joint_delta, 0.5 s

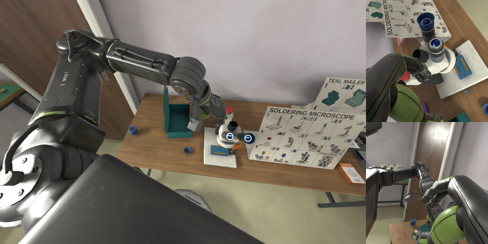R joints 57 63 -10 119 148 -75 0, 254 -165 548, -35 61 -71, 29 79 54, 46, tips 15 16 124, 24 77 126, 7 77 125, -10 40 66, -21 39 59. L joints 102 43 -92 133 76 -68 27, 368 74 300, 14 22 -97, -47 87 14, 65, tips 15 -7 124, 24 -87 126, 6 -87 125, -10 -40 66, -21 -39 59. Torso joints 462. Base. Head 26 53. Camera 89 32 663, 53 27 -80, 44 -90 0

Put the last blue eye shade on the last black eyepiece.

R499500500500500500499501t500500500i500501500m500501500r500500500l500500500 L334652442504304641621499t500500500i500500500m500500500r500500500l500500500 B500500500 E499500
